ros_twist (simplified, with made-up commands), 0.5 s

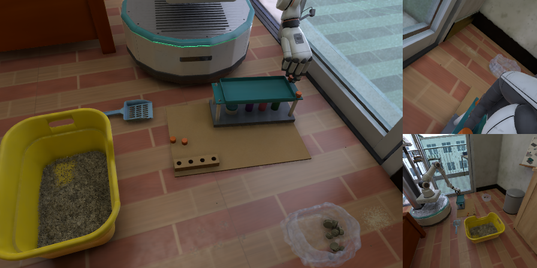R 449 387 170, 3 -1 -100, 99 17 3, 6, tips 17 47 175, 22 88 178, 9 63 94, -15 59 84, -31 57 76. Base. Camera 1289 -137 895, -61 11 -78, 14 99 4

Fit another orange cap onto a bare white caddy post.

twist: {linear: {x: 0.000, y: 0.002, z: 0.026}, angular: {x: 0.00, y: 0.00, z: 0.00}}
gripper: {position: 0.000}
thumb: {thumb_x: 0.000, thumb_y: 0.000, thumb_z: 0.000}
index: {index_x: 0.000, index_y: 0.000, index_z: 0.000}
middle: {middle_x: 0.000, middle_y: 0.000, middle_z: 0.000}
ring: {ring_x: 0.000, ring_y: 0.000, ring_z: 0.000}
little: {little_x: 0.000, little_y: 0.000, little_z: 0.000}
cmd_vel: {linear: {x: 0.000, y: 0.000}, angular: {z: 0.000}}
